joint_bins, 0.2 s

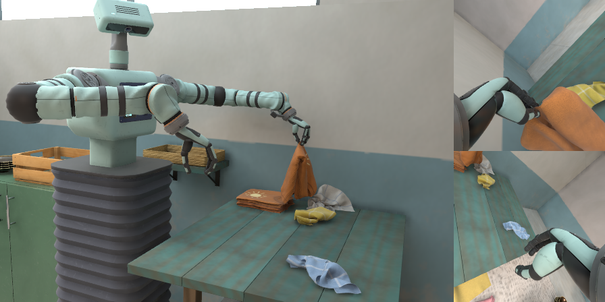R joints 43 80 -38 116 95 -67 35, 460 -277 1101, 0 0 -100, 86 50 0, 31, tips 13 17 104, 18 61 105, 4 61 105. L joints 36 81 -33 84 92 -55 26, 537 495 1082, 9 0 -100, -100 0 -9, 0, tips 12 -28 104, 18 -39 104, 3 -39 106. Torso joints 361. Base. Camera 945 -1202 1324, -40 90 -16, 91 41 3

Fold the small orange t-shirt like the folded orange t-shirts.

128 128 128 128 128 128 128 100 128 128 128 128 128 128 128 128 128 128 128 128 128 128 128 128 0 128 128 128 128 128 128 128 128 128 128 128 128 128
